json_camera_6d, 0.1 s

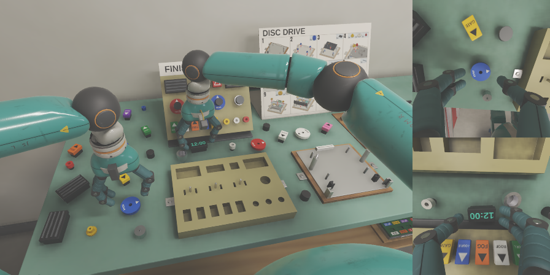R -23 10 710, -1 75 67, -96 17 -20, 63, tips 0 -41 145, 12 40 147, -12 40 147. L -180 128 545, -1 74 67, 97 -14 17, 56, tips 0 37 146, 12 -36 147, -12 -36 147. Base. Camera 1319, 1 -74 -67
{"right": {"position": [-0.023, 0.010, 0.710], "rotation": [0.266, 0.643, -0.718, -0.964, 0.170, -0.205], "gripper": 0.063, "thumb": [0.000, -0.041, 0.145], "index": [0.012, 0.040, 0.147], "middle": [-0.012, 0.040, 0.147]}, "left": {"position": [-0.180, 0.128, 0.545], "rotation": [-0.223, -0.656, 0.721, 0.975, -0.140, 0.174], "gripper": 0.056, "thumb": [0.000, 0.037, 0.146], "index": [0.012, -0.036, 0.147], "middle": [-0.012, -0.036, 0.147]}, "base": [0.000, 0.000, 0.000]}

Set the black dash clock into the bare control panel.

{"right": {"position": [-0.024, 0.015, 0.715], "rotation": [0.266, 0.644, -0.717, -0.964, 0.169, -0.206], "gripper": 0.054, "thumb": [0.000, -0.036, 0.145], "index": [0.012, 0.035, 0.147], "middle": [-0.012, 0.035, 0.147]}, "left": {"position": [-0.180, 0.128, 0.545], "rotation": [-0.223, -0.656, 0.721, 0.975, -0.141, 0.174], "gripper": 0.057, "thumb": [0.000, 0.037, 0.146], "index": [0.012, -0.036, 0.147], "middle": [-0.012, -0.036, 0.147]}, "base": [0.000, 0.000, 0.000]}
